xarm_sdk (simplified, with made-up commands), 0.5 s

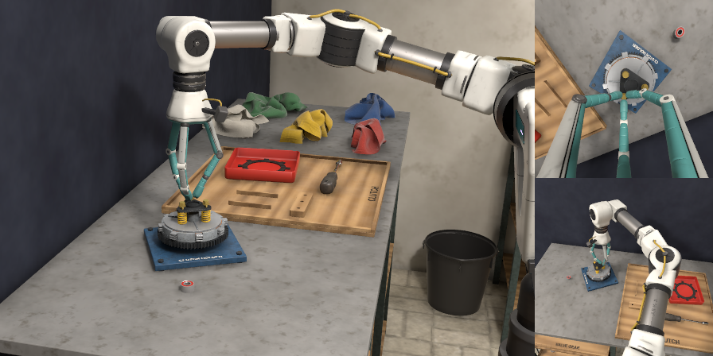R 675 -17 106, 0 0 -100, 86 52 0, 8, tips 0 -10 200, 10 6 199, -9 5 200. Base. Camera 274 1241 609, 18 -92 -34, -98 -20 2
arm.set_servo_cartesian([674.5, -17.4, 106.1, 180.0, -0.1, 121.1])
arm.set_gripper_position(41)
arm.move_thumb(0.0, -9.8, 200.0)
arm.move_index(9.6, 5.5, 199.3)
arm.move_middle(-9.4, 5.3, 200.1)
base.move(0.0, 0.0, 0.0)

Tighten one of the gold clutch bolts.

arm.set_servo_cartesian([674.6, -16.8, 104.3, 180.1, -0.2, 88.0])
arm.set_gripper_position(0)
arm.move_thumb(0.0, 1.7, 196.0)
arm.move_index(-2.6, -0.9, 194.6)
arm.move_middle(4.4, -2.9, 194.6)
